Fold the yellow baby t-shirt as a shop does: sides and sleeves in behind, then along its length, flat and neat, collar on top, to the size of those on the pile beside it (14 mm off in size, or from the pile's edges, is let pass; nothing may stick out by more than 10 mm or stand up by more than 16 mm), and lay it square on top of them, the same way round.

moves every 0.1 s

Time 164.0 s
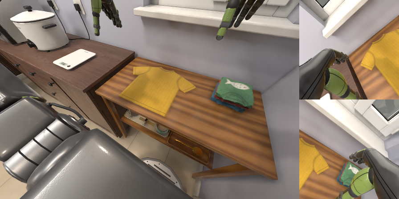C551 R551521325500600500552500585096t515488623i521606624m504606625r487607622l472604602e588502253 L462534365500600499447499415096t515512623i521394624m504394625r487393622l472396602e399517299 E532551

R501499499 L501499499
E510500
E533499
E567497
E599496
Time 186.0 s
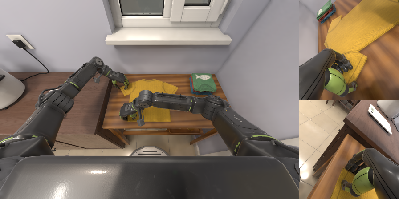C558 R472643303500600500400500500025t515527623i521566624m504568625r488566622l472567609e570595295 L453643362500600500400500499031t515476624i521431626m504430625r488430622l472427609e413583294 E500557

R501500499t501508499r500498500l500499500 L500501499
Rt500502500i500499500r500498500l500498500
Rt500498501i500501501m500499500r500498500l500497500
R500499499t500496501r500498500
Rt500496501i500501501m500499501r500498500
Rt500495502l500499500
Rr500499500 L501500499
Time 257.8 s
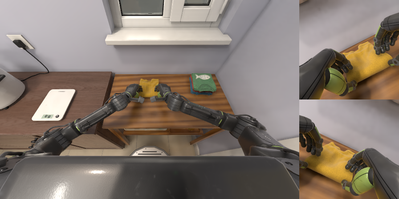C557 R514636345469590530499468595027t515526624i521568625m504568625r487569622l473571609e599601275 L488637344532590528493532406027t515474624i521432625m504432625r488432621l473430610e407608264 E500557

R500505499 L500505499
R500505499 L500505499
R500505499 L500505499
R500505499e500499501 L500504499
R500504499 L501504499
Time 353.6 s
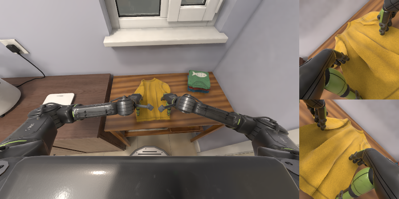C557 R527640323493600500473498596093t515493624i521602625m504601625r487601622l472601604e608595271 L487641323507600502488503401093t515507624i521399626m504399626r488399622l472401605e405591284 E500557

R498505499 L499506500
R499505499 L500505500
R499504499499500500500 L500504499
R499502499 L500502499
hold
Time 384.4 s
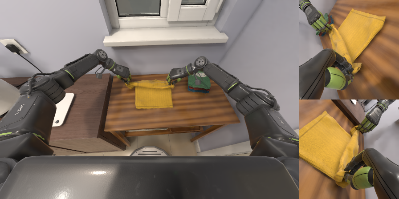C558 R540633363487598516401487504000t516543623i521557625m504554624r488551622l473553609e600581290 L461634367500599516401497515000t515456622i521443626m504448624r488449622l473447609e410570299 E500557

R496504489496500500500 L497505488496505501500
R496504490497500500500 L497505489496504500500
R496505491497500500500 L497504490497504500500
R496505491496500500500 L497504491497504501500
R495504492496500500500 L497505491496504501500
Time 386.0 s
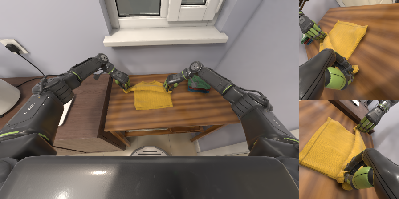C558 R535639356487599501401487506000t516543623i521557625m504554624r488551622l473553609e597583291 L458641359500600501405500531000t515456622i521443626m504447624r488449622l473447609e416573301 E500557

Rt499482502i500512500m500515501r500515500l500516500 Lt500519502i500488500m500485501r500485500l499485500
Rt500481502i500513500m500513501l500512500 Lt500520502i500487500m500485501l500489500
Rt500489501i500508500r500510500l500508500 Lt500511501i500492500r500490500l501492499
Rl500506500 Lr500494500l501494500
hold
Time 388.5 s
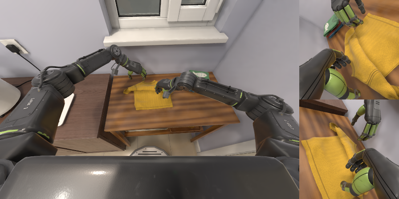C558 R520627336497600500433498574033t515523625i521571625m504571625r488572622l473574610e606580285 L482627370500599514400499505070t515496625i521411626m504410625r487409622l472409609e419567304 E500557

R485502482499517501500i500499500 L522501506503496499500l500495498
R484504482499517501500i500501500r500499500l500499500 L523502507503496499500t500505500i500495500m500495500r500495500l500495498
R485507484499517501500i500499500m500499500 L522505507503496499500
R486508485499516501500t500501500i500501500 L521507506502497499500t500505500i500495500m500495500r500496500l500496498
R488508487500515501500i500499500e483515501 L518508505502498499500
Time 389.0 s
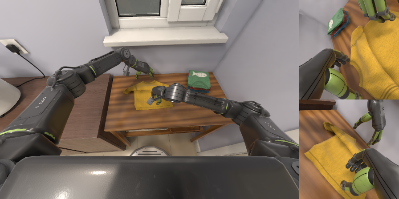C558 R511631327494600500463498593032t515524625i521571625m504570625r488571622l473573610e598590285 L495631374500598519400501498088t514505625i521401626m504402625r487402622l472403606e428569306 E500557

R491508489500514501500e484513500 L516509504502497498500t501503500m500497500r500497500l500497498
R493510491501513501500e487514498 L512511503502498499500
R495512493503511501500 L508512502
R497513495504509501500t500499500 L505513502501499500500
R498513496504507500500 L503513501
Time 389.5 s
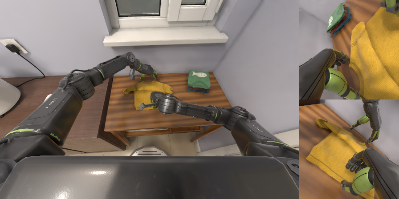C558 R508637324492600505484493598031t515524625i521570625m504570625r488570622l473573610e592598283 L500637377501598521400502495091t515506625i521400626m504400625r487400622l473403606e435573307 E500557

R499508497502504500500 L502508499
hold
hold
L500499499
hold
R500500499t500504499m500499500r500499500l500499500 L500500499
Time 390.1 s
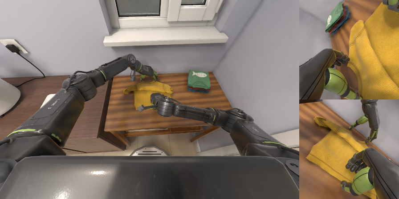C558 R508638324492599507486492599032t515523625i521570625m504570625r488570622l473573610e591600282 L500639377501598521400502495091t515506625i521400626m504400625r487400622l473403606e437574307 E500557

R500502499t500508498i500497499m500498499 L500502498
R499504498t500502500i500499500m500499500r500498500l500498500 L500504498
R499505497t500504500i500498500m500499500 L500505498
R499506497t500498501i500502501r500498500l500498500 L499506498
R500506497t500504499i500498500m500498500 L499506497
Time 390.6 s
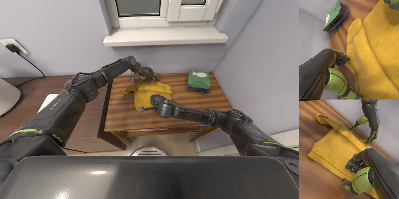C558 R508641323492599507486492599025t515528624i521569625m504568625r488568622l473570610e591601281 L500642376501598521400502495091t515506625i521400626m504400625r487400622l473403606e438576306 E500557

R499505497t500499500i500501500m501500500r500498500l500498500 L500505497
R499505498t500505499i500497499m500499499 L500504498
Rt500499500i500499500m500499500 L500503499
R500500499t500504499i500497500m500498500r500496500l500496500
Rt501508498i500495499m500497500
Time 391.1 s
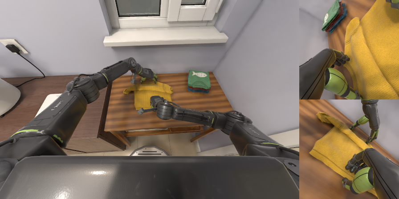C558 R507643322492599506486492599019t516532623i521566625m504566625r488564622l472567610e590602280 L501644376501598521400502495091t515507625i521400626m504400625r487400622l473403606e439577306 E500557

Rt501511497i500494499m500497499
Rt499496501i500501500m500500501r500498500l500498500
Rt499498501i500500501m500499500r500498500l500498500 Lt499499500
Rt500499501i500499500l500498500 Lt499499499
Rt500501500i500499500
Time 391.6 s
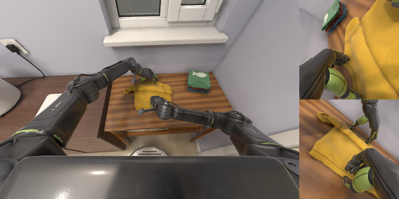C558 R508643322492599506486492599012t516536623i521563625m504564625r488561622l472563610e590602280 L501644376501598521400502495091t514506624i521400626m504400625r487400622l473403606e439577306 E500557

R500500499501500500500t500499501r500498500l500498500
R500500499503500500500t500497501 L500500498
R500500498504500500500t500501500i500499500m500499500 Lt501500500i499500500
R500500499503500500500t500501500
R500501501t500504499i500498500m500498500 L499500499
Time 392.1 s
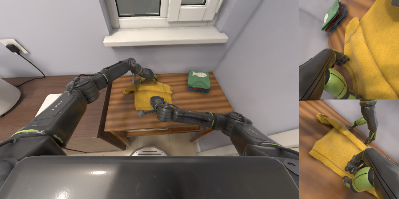C557 R508643323492599511486488598012t516536623i521562625m504563625r488559622l472561610e591602279 L501645376501598522400502495091t514506624i520400626m504400625r487400622l473402606e438577306 E500557

Rt501508497i500495499m500497499r500499500l500499500 Lt501500501
R500501502t501509497i500495499m500497499
R500500502m500497500
Rt500504499i500498499r500499500l500499500 Li501500499
R500500501i500498499 Lt502500500
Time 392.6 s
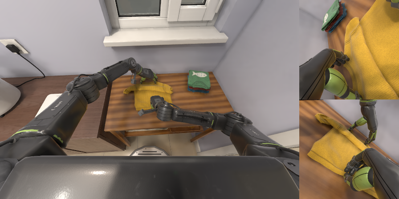C557 R508644324492599511486488598000t517543621i521558624m504559624r488558622l472560610e591602279 L500645376501598521400502495091t514506624i521400625m504400625r487400622l473402606e439577306 E500557

R500500502t500503499i500497499m500499500r500499500l500498500 Li501499499
R500500502t500503499m500499500r500499500 Li500499500
Li500500501
R500500501t500504499r500499500
R500500501
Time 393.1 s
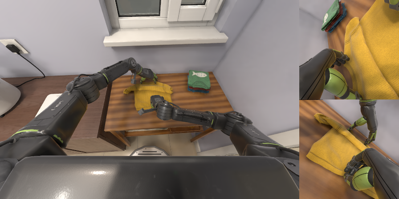C557 R508644325492599511486488598000t517544621i521558624m504557623r488556622l472558610e591602280 L500645376501598521400502495091t515506624i521400625m504400625r487400622l473402606e439577306 E500557

R500500501i500497499
Ri500496499m500500501l500499500 Lt502501500
hold
Rr500499500
Rt500504499m500499500
Rl500499500 Li499501500
R500499498t500505499
R500495496i499495499
R500492494r500499500 Lt501500500
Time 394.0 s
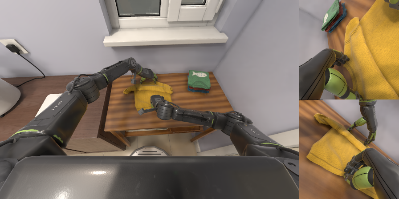C558 R508643324492599511486488598000t517545622i521558624m504556624r488555621l472557610e591602280 L501645376501598521400502495092t515507624i520400626m504400625r487400622l473402606e439577306 E500557

R499490493t500505498m500499500l500499500
R499491492t500506498i500494498r500498500
R498494491499500500500m500498500e500497502 Li501500500
R498497489l501499500e500498502
R498497488498500500500e499501500 Lt501499501
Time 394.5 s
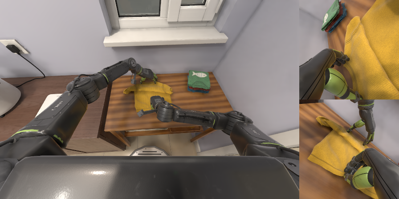C558 R507640320492599510486489598000t516545622i521557625m504555624r488553621l472555610e591602280 L500645376501598521400502495092t515507624i521400625m504400625r487400622l473402605e439577306 E500557

R498498486i500493498l500499500
R498498485498500500500t500506497
R498498485498500499500 Lt501501500r500501500l499499500
R498499486498500499500r500499500l500499500 Lt500496501i500503501m500501500r500506500l500503501
R498499486497500500500t500507498 Lt500491502i500505501m500503500
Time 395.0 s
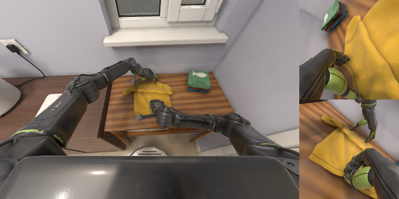C557 R507639313493600506486493599000t516545622i521556625m504554624r488552621l472554610e590604279 L500645376501598521400502495091t515506625i521401626m504400625r487402622l472402606e439577306 E500557

R498499487497500500500 Lt500486502i500508501m500504500l500502501
R498500488497500500500 Li500506501
R498501488497500500500m500498500 Lt501494501i500503500r500501500l500501501
R499500489497500500500m500498499 Lt502500500r500502500l500502501
R498500490497499500500i499493498 Lt502503499i500499499
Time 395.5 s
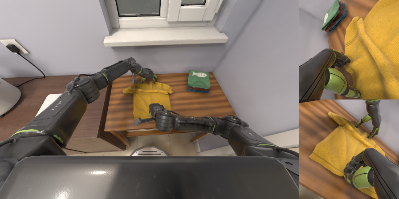C557 R506640306492600501486498599000t516545622i521557625m504554625r488552621l472554610e589605277 L500644376501598521400502495076t513497626i521407626m504404625r487406622l473406607e439577306 E500557

R498500491497500500500m500498499r500499500e499500501 Lt502504499
R499501491498500500500e499500501 Lr500501500l500501500
R499500493499500500500t501507497l500499500 Lr500502500l500502501
Ri500493497 Lt502503499
Li500499500
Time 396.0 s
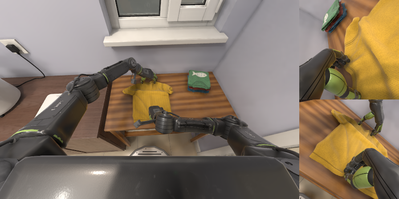C557 R505640302492600497486502599000t516545622i521556625m504554624r488551621l472553610e588606277 L501644376501598522400502495080t514500625i521406626m504404625r487409622l472407608e439577306 E500557

hold
Ri499493498 Lt501501500m500501500r500501500l500501500
Li500501500
hold
hold
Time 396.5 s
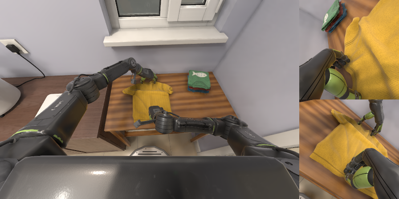C557 R505640302492600497486502599000t515547621i521555625m504553624r488551621l472553610e588606277 L500644376501598521400502495081t514501625i521406626m504405625r487410622l472409608e439577306 E500557

hold
hold
Rt500496503i500496500m500497501r500496500l500496500
Rr499500500l501500500 Lt501501500
Rt500497502m500500501r500501500
Rt501504499i500495499m500499500r500502500
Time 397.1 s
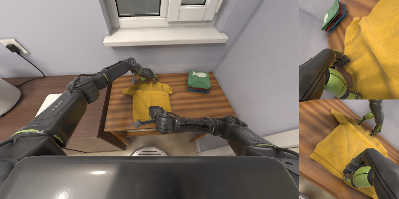C557 R505640302492600497486502599000t515543624i521553626m504552625r488551622l473552610e588606277 L501644376501598521400502495081t514502625i521406626m504405625r487410622l472409608e439577306 E500557

Rt501510496i499493497m500497498l500501500
Rt502514495i499491497m500496498
hold
Ri499491497
hold
Rt502511496
hold
Rt502510496
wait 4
Rt502511496
hold
hold
Rt502510496
R500500499
R500500497499500500500
R499500495
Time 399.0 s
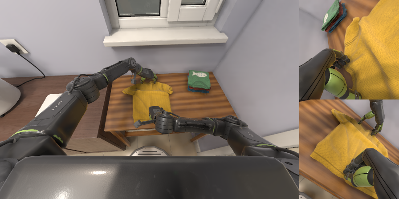C557 R505640302492600496486502599000t514546623i521553626m503551625r488551622l473553610e588606277 L501644376501598521400502495081t514502625i521406626m504405625r487410622l472409608e439577306 E500557

R499500494498500500500
R499501493498500500500t502511496
R500501493498500500500t502512495m501496498r500496500l500498500
R500501493498500500500l500496500
R500500493498500500500
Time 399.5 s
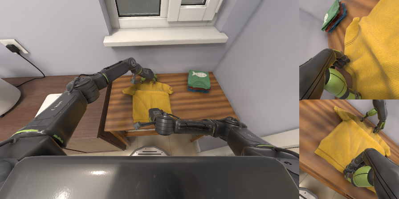C557 R505641298492599493486506599000t514546623i521553626m504551625r488547622l473550610e588607276 L501644376501598521400502495081t514502625i521406626m504405625r487410622l472409608e439577306 E500557

R499500493498500500500
R499500494498500500500
R499500496
R500500498r500504500l500504500
hold
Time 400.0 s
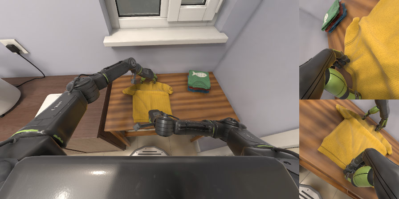C557 R505641296492599490486508599000t514546623i521553626m504551625r488549621l473551609e588607275 L501644376501598521400502495081t514502625i521406626m504405625r487410622l472409608e439577306 E500557

R500499499
hold
hold
hold
R500497501503500500500t502511495
R500495504506500500500t502507497i499493497m500498499r500502500l500502500
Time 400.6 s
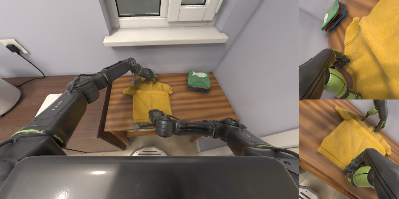C557 R505641297492599493486505599000t514546623i521553626m504551625r488551622l473553610e588607275 L501644376501598521400502495082t514502625i521406626m504405625r487410622l472409608e439577306 E500557

R500497507508500500500t501492500i500509500m500509500r500511501l499509500
R499500508510500500500t501492501i500504499m500506500r500506500l500505500
R498502509510500500500t500480502i500516501m500516501r500515500l499514500
R498504508509500500500t500481501i500514500m500515501l500515500
R498506505m500512500r500510500e501499501
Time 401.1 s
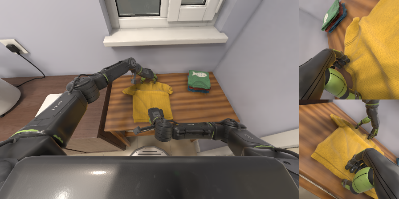C557 R505642302492599510486489598028t515525625i521569626m504569626r488568622l472571610e588608274 L501644376501598521400502495082t514502625i521406626m504405625r487410622l472409608e439577306 E500557

R500507501t500498500i500500499m500501500r500501500l501502499
R500503500t500501500i500499500m500499500r500501500l501499500
R500502500l500499500
Rt500505500i500499500m500499500r500495500l500494500
R501503501t501511498i500496499m500498499
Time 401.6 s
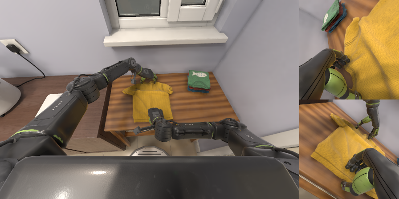C557 R504643303491599509486489598030t515524625i521569626m504568625r488567622l472568609e588607275 L500645377501598522400502495082t514502625i521406626m504405625r487410622l472409608e439577306 E500557

R501503501501500499500t501517496i500493498m500496499 L500500499
Rt501519495i500492498m500496499r500498500
Rm500496499r500498500l500499500
Rt500504499r500498500l500498500
Rt500497501r500497500l500497500
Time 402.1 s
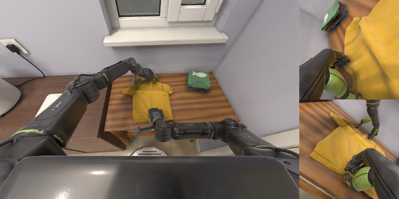C557 R505644303492599510486489598004t516543620i521560623m504563624r488562622l472564609e588607275 L501644376501598521400502495082t514502625i521406626m504405625r487410622l472409608e439577306 E500557

Rt500497501m500499500
Rt500503499i500497500m500498500
R500499500t500506499
Ri500497500m500497500r500499500l500499500
R500500500t501504499i500497499m500497500r500498500l500498500
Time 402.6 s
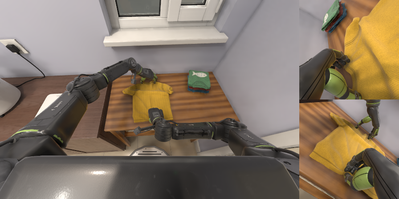C557 R505644303492599510486489598000t516544621i521558624m504561624r488559622l472561609e588607275 L501644376501598521400502495082t514502625i521406626m504405625r487410622l472409608e439577306 E500557

R500500500t501505499i500495499m500496500r500497500l500497500
R501500500t501505498m500497499
R501500500m500497499r500498500l500498500
R500500500t500506497i499494498r500498500l500498500
R500500501t500506498m500498500
hold
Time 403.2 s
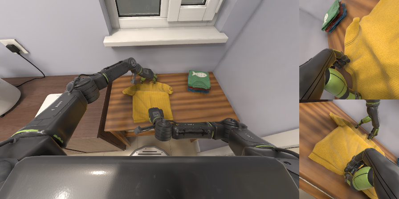C557 R505644304492599510486489598000t516544621i521558624m504558624r488556622l472558609e589607275 L501644376501598521400502495082t514502625i521406626m504405625r487410622l472409608e439577306 E500557

hold
Rt501507498m500498500
Rr500499500l500499500
Ri500493498
Rt501507497
Rm500498499r500499500
R500499499t501508497l500499500
R500497497
R500496496
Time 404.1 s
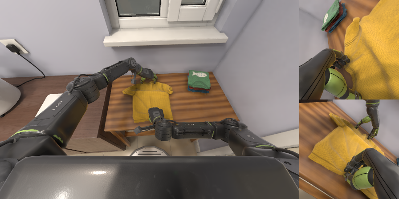C557 R505643304492599510486489598000t516545621i521558625m504557624r488554622l472556609e589607275 L501645376501598521400502495082t514502625i521406626m504405625r487410622l472409608e439577306 E500557

R500495496i499492498
R499495496499500500500
R499496496498500500500m500498500
R500497495498500500500i500492497r500499500l500499500
R500497495497500500500t501509496m500498499
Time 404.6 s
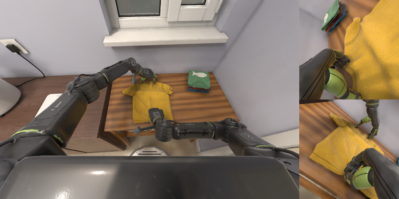C557 R505641301492599508486491599000t516545622i521558625m504556624r488554622l472556609e588607275 L501644376501598521400502495082t514502625i521406626m504405625r487410622l472409608e439577306 E500557

R500498495496500500500i500491497m500498499
R499498495496500500500
R499499494497500500500
R500499494497500500500
R500499495497500500500
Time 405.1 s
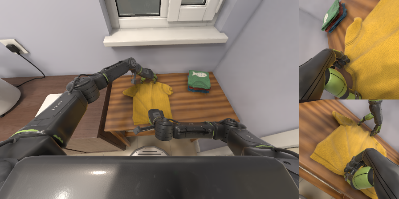C557 R505641299492600501486497599000t516545622i521557625m504555624r488553622l472555609e588608275 L501644376501598521400502495082t514502625i521406626m504405625r487410622l472409608e439577306 E500557

R500499495497500500500
R500499495497500500500
R500499496497500500500
R500499496
hold
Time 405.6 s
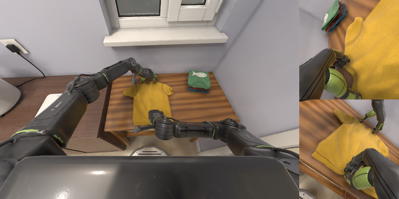C557 R505641297492600496486502599000t516545622i521557625m504556624r488553622l472555609e588608274 L501644376501598521400502495082t514502625i521406626m504405625r487410622l472409608e439577306 E500557

hold
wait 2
R500501500t501509497i499492497
R500502500t500502499i499496498m501501500r500503500l500503500
R500501499t499487502i500507500m500510501r500512500l500511501
Rt499479502i500512500m500514501r500516500l500515500
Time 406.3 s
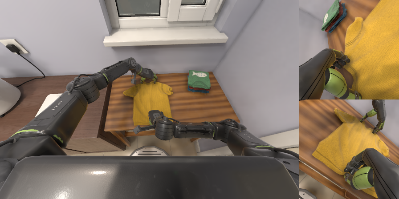C557 R505642297492600496486502599001t515542622i521558625m504559624r488558622l472559610e588608274 L501644376501598521400502495082t514502625i521406626m504405625r487410622l472409608e439577306 E500557

Rt500480502i500512501
Rt500489501r500507500l501508499
Rt500497500i500502500
hold
hold
Rt500499500i500501500m500501500r500501500l500501500
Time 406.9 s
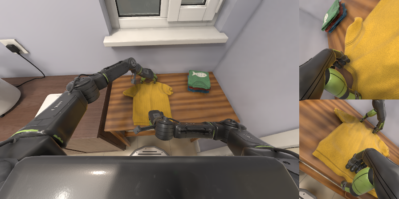C557 R505641296492600496486502599031t515524624i521570625m504570625r488571622l473573609e588608274 L501644376501598521400502495082t514502625i521406626m504405625r487410622l472409608e439577306 E500557

R499493499e499496505 L499496499
R499487499 L499492499i500499500l501502501
R499487500499496499500 L498487498r500499500l501500500e493491504
R498489501498492499500 L497484496499500500500i500499500r500496500l500497499
R497488502498490498500 L496482496i500499500m500499500r500494500l499493497
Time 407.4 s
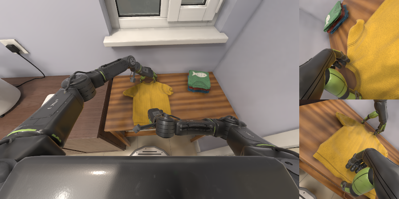C558 R505637297493600495480504598033t515523624i521571625m504571625r487572622l473573609e588606277 L500640375501598521400502495082t515503625i521405626m504405625r487408622l473409608e435574306 E500557

R497488502498488498500 L495483495498500500500t500497500i500502500m500502500r500498500l499497499
R496490502498487498500 L494485495498500500500t500496500m500501500l500499500
R495491503498487498500 L492488494498500501500i500504500m500504500r500503500l500503501
R494494502499486498500 L491491494498500500500t500499500i500501500m500501500
R493497501500485499500 L488494494t500494500i500503500m500503500r500504500l500503501
